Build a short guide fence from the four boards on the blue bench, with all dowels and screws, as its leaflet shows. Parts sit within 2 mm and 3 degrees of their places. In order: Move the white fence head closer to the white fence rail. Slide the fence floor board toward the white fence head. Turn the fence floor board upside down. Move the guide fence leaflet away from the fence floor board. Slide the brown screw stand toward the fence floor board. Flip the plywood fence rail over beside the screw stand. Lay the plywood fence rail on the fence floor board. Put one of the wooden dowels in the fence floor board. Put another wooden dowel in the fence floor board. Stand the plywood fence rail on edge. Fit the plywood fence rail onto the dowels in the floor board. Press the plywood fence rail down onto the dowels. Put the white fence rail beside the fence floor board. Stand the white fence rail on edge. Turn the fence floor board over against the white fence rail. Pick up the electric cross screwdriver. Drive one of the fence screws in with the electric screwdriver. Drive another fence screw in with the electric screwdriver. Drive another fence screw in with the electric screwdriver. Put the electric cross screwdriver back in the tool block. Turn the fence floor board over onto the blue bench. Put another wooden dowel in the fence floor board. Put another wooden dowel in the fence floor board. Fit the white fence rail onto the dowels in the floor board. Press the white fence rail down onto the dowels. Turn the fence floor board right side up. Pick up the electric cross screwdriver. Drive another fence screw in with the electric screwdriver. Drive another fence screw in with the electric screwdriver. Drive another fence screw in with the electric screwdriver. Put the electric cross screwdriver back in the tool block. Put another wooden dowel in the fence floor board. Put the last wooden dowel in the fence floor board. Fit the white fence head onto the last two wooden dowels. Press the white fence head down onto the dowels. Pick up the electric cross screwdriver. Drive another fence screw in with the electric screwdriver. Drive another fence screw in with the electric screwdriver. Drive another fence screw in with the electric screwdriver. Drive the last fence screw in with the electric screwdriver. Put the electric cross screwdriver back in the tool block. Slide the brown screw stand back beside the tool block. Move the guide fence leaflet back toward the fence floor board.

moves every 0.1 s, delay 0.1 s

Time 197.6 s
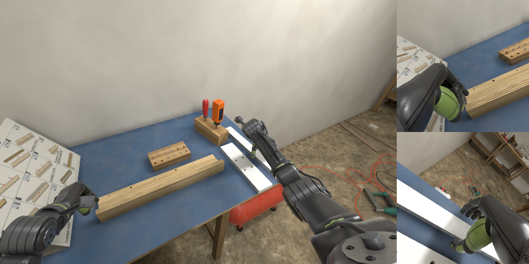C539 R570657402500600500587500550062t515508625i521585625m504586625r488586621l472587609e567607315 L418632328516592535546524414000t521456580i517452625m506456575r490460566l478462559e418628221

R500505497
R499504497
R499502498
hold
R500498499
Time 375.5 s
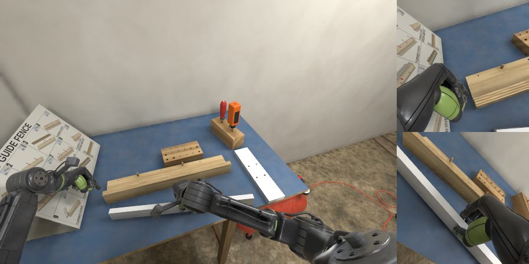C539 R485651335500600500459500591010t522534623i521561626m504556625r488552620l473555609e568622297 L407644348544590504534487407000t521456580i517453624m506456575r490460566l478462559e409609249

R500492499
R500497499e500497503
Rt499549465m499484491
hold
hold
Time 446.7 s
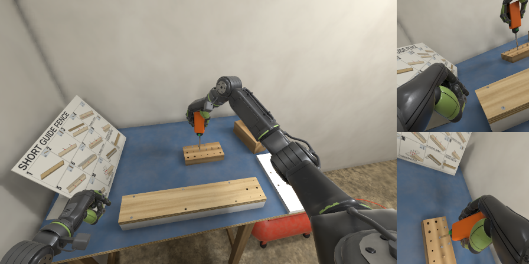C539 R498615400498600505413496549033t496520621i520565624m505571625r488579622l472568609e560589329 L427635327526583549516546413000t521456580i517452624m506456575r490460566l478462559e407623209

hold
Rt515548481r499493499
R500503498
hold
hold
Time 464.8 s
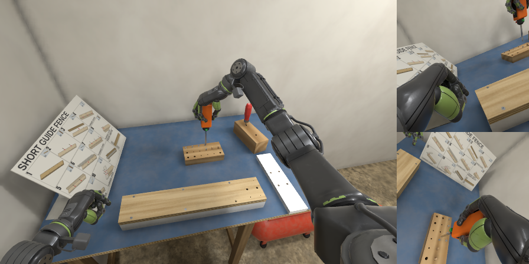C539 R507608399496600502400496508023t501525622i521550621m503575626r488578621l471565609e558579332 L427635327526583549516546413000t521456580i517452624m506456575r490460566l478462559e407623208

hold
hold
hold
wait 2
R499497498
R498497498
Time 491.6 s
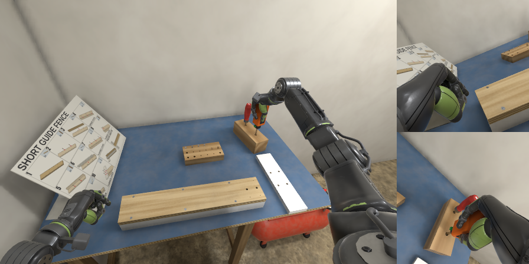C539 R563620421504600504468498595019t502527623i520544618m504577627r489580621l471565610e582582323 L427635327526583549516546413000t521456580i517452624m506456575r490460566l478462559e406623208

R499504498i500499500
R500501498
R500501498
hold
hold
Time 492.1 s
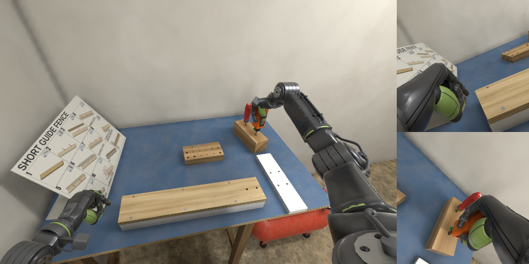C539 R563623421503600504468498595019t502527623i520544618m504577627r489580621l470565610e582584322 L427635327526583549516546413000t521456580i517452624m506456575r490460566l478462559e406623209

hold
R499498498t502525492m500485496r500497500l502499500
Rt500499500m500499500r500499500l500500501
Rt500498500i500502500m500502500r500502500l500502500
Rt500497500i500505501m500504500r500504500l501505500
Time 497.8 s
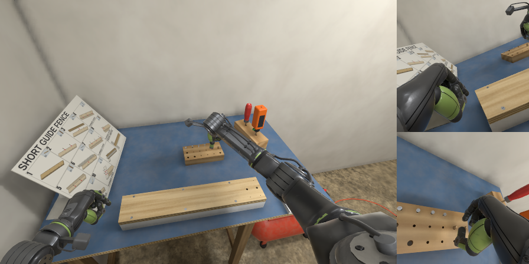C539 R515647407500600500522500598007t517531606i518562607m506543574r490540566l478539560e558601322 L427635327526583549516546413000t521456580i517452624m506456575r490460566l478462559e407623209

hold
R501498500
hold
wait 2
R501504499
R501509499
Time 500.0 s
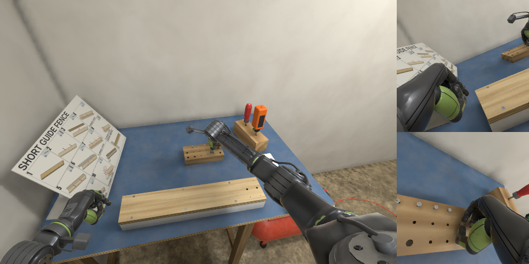C539 R516655407500600500522500598000t517535607i519557608m506543574r490540566l478539560e557603321 L427635327526583549516546413000t521456580i517452624m506456575r490460566l478462559e407623209

Rt500498499i500499499
Rt500502498i500498498m500500499r500500499l501500499
Rt501505498i501497497m500500497r500500497l501500497
Rt501505498i501496498
Rm500500497r500500497
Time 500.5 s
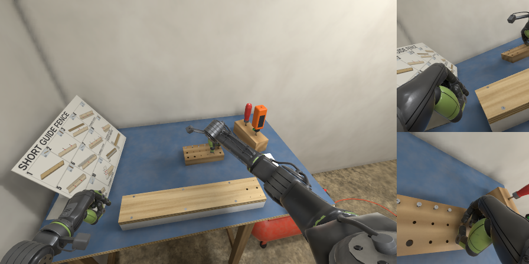C539 R516655407500600500522500598000t518535606i519554607m506543572r490540565l479539558e557603321 L427635327526583549516546413000t521456580i517452624m506456575r490460566l478462559e407623209

Ri500496499m500500497r500500497l501500497
Rm500500497
Rt500504499m500500497r500500497
Ri501495498m500500497r500500497l500500498
hold
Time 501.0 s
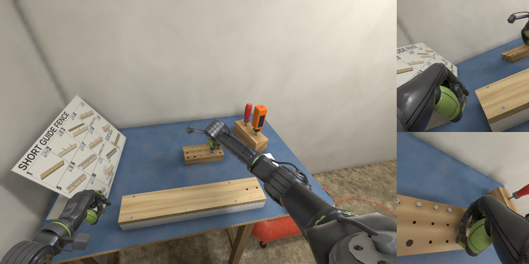C539 R516655407500600500522500598000t518535606i519553608m506543568r490540561l479539555e557603321 L427635327526583549516546413000t521456580i517452624m506456575r490460566l478462559e407623209

R500497499m500500497r500501497l500500498
R500492499
R500487499
R500483498t501505498m500501498r499501499l500501499
R500477498e504492505
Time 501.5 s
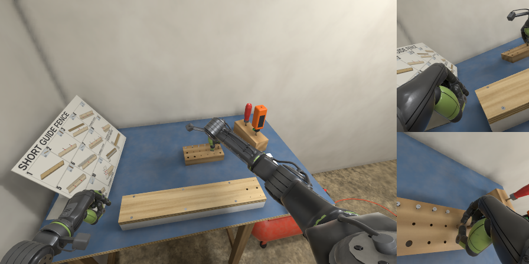C539 R516652407500600500522500598000t517535606i519553608m506543564r490541557l479539553e557603321 L427635327526583549516546413000t521456580i517452624m506456575r490460566l478462559e407623209

R500464499e505487508
R502460495m500501499r500501499l500501499
R507474484500501500500
R513491472
R518498462499502500500
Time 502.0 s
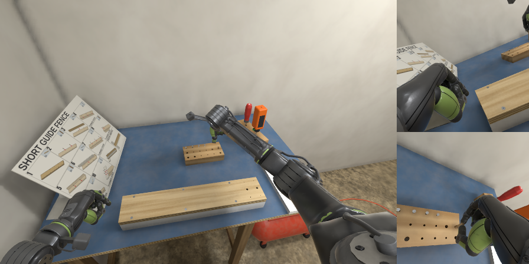C539 R518638403500600500523500597000t518535606i519553608m506545562r490542556l478541551e563599322 L427635327526583549516546413000t521456580i517452624m506456575r490460566l478462559e407623209

R521498455499503500500
R523498452500503500500
R523498452500502500500e539500478
R522498452499502500500
R522498452499503500500
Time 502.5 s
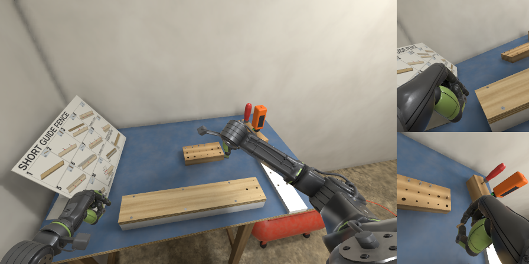C539 R530636379500600501527499596000t518535606i519553608m506545562r490542556l478541551e582602311 L427635327526583549516546413000t521456580i517452624m506456575r490460566l478462559e406623209

R522498452499503500500
R522499452
R521504453499502499500
R519510459e528483479
R513517473499501500500
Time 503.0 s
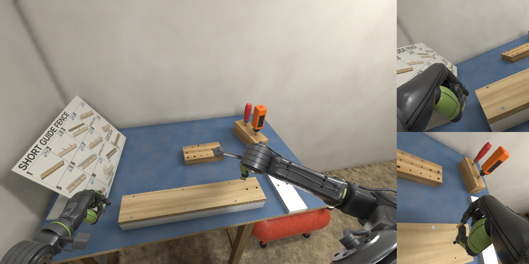C539 R541637355500600500531499595000t518535606i519553608m506545562r490542556l478541551e601597298 L427635328526583549516546413000t521456580i517452624m506456575r490460566l478462559e406623209

R506519485
R502511494
hold
R500499499
hold
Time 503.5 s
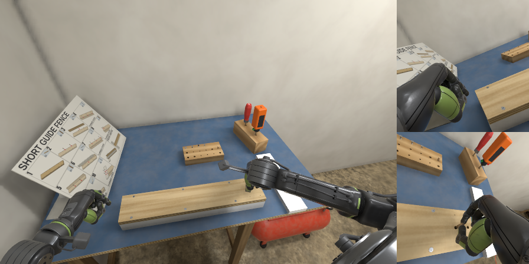C539 R544643349500600500532500595000t518535606i519553608m506545562r490542556l478541551e606595293 L427635328526583549516546413000t521456580i517452624m506456575r490460566l478462559e406623209

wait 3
R499499498
hold
hold
R502504500502500501500
R503509501504500502500
R503509500504500501500
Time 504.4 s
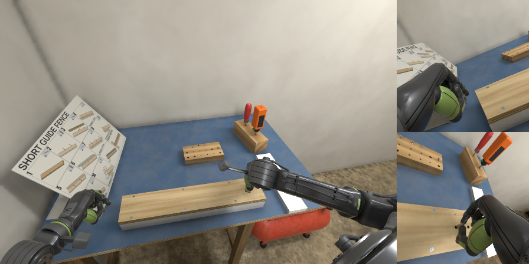C539 R544644350499600501532500595000t518535606i519553608m506545562r490542556l478541551e607595293 L427635328526583549516546413000t521456580i517452624m506456575r490460566l478462559e406623209

R501505499
R499504499
R499503499
R500501499
hold
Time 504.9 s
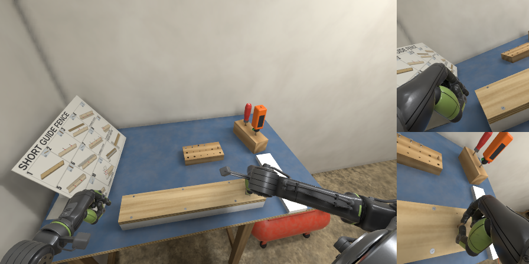C539 R545648350498600504532497595000t517535606i519553608m506545562r490542556l478541551e607595291 L427635328526583549516546413000t521456580i517452624m506456575r490460566l478462559e406623210

hold
Rt501513494i502489492m500499502r500501501l501500501
R500501499t503523485i505480483m500499503r500500502
R500503499t505531476i507473474m500500502r500500501
R500505499i507473473m500501500
R500507499t506531475m500501499r500501499l500500499
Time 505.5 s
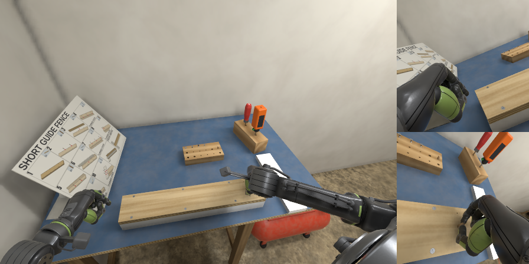C539 R545648350498600504532497595000t517536606i519553608m506544565r490542557l479541552e607596291 L427635328526583549516546413000t521456580i517452624m506456575r490460566l478462559e406623210

R500508499m500500498
R501510500i508472473r500501499l500501499
R501512500
R501513500
R501514501
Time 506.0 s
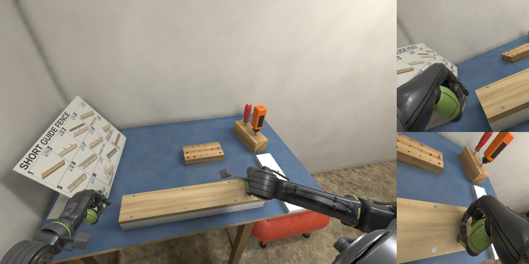C539 R545650351498600505532496595000t517537605i519555607m506545563r490543557l478542551e607597291 L427635328526583549516546413000t521456580i517452624m506456575r490460566l478462559e406623210

hold
Ri508471476
R501511501
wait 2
R501507501
R501503500
R500499500
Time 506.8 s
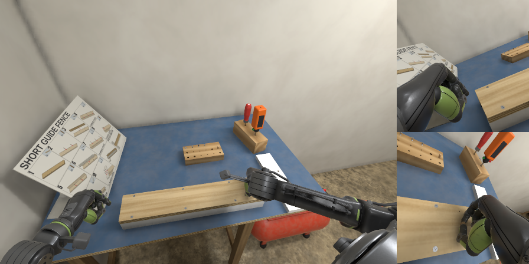C539 R545650351498600505532496595000t517538605i519556607m506545563r490543556l478542551e607597291 L427635328526583549516546413000t521456580i517452624m506456575r490460566l478462559e406623211

R500496499
R500496499i508470474r499500499
hold
hold
R500498499
R500500500t505523482i506475481
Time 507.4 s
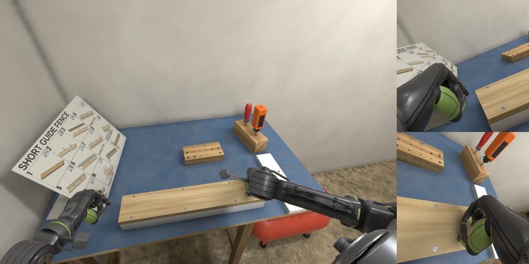C539 R545650349498600504532497595000t517539606i519556608m506545563r489543556l478542551e607597290 L427635328526583549516546413000t521456580i517452624m506456575r490460566l478462559e406623209

Rt501509495i502490495
Rt500499500i500501500
Rt500497500i499504500
Rt500495500i499506500
Rt501491500i499509499m500499505r500498504l501498503
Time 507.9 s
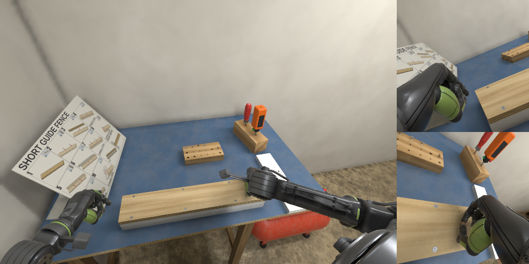C539 R545650350498600504532497595000t516536606i518558608m506545563r489543556l478542551e607597290 L427635328526583549516546413000t521456580i517452624m506456575r490460566l478462559e406623210

Ri499506499m500499506r500499504l500499503
R500499498t501496500i500503500m500500506r501498507l501498505
R500497498t500501500m500500506l500499503
R500491498m500500506r500500504
R500483499t500501500r500500502l500500502
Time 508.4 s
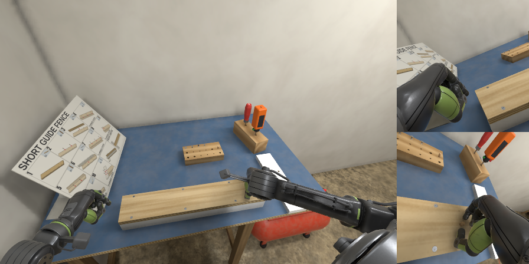C539 R545650349498600504532497595010t517530606i518564608m506544571r490540563l478540556e607597290 L427635328526583549516546413000t521456580i517452624m506456575r490460566l478462559e406623210

R500476499r500500502e504487507
R500471499
R500463499r500500502l500500502
R499460498
R499474498
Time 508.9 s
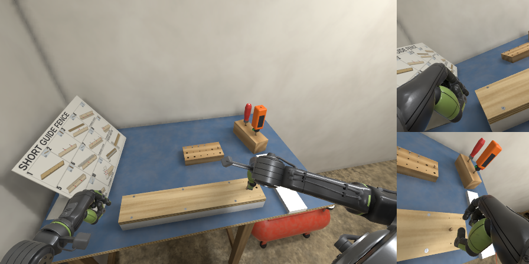C539 R545635350498600504532497595009t517530606i518564608m506544574r490541566l478540558e609591293 L427635328526583549516546413000t521456580i517452624m506456575r490460566l478462559e406623209

R500490499
Rl501499501
hold
R499500500
R495500511500502500500
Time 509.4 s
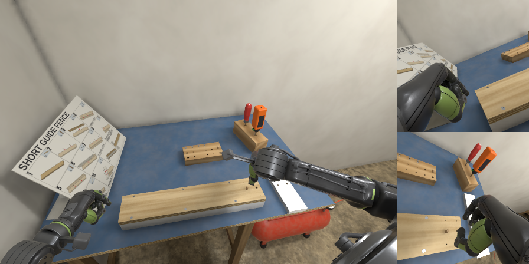C539 R545630350498600504532497595009t517530606i518564608m506544574r490541566l479539560e609588295 L427635328526583549516546413000t521456580i517452624m506456575r490460566l478462559e406623209

R491501524500504500500
R486502537499505500500
R483503545499506500500
R481502549499506500500
R482502549500506500500
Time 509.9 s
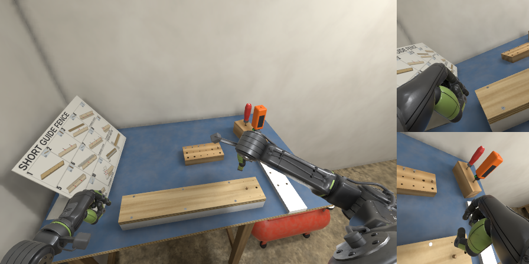C539 R538632367499600502540499592009t517530606i518564608m506544574r490541566l479539560e596599303 L427635328526583549516546413000t521456580i517452624m506456575r490460566l478462559e406623209

R482502549500506500500e458505528
R482503548500507499500e457500528
R483503549500507499500
R483504548500506500500
R485513543500505500500
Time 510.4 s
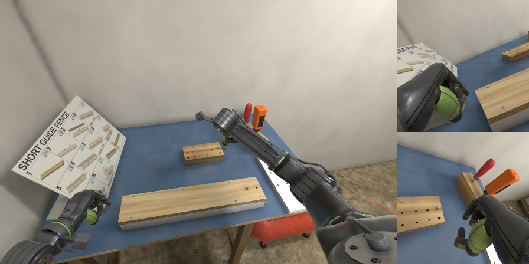C539 R528635394500600499550501587009t517530606i518564608m506544574r490541566l479539560e572601318 L427635327526583549516546413000t521456580i517452624m506456575r490460566l478462559e407623209

R487523536501504500500
R492527523
R496524511
R500514504
R501505500
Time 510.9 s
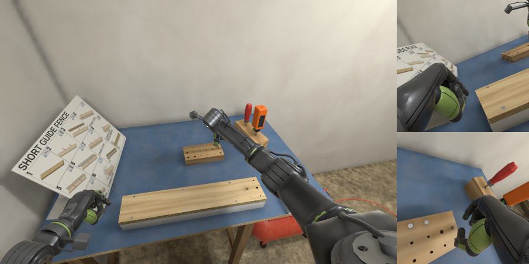C539 R523646408500600499554501584009t517530606i518564608m506544574r490541566l479539560e555599324 L427635327526583549516546413000t521456580i517452624m506456575r490460566l478462559e407623209

hold
hold
R500504499
R500509499
R500511499
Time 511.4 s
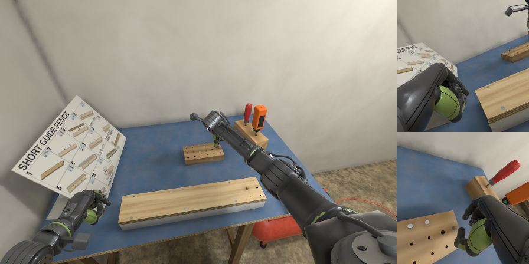C539 R523648408500600500554500584009t517530606i518564608m506544574r490541566l479539560e554600324 L427635327526583549516546413000t521456580i517452624m506456575r490460566l478462559e407623209

R501510499
R501508499
R500507499
R500507499
R500506499
